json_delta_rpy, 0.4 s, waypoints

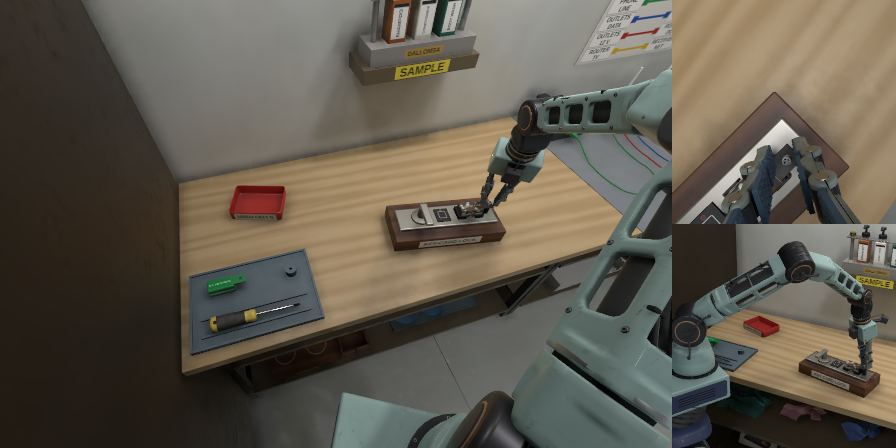R 661 -124 113, 21 -4 -98, -19 -98 0, 21. Base. Head 12 51. Camera -6 151 736, 61 13 -78, 21 -98 0

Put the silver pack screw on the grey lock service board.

{"arm": {"position": {"x": 0.1, "y": -0.2, "z": -0.7}, "rotation": {"roll": 0.0, "pitch": -0.1, "yaw": 0.0}, "grip": 0.00}, "base": {"forward": -0.1, "left": -0.1, "turn_left": 0.0}, "head": {"pan": -0.1, "tilt": -0.1}}
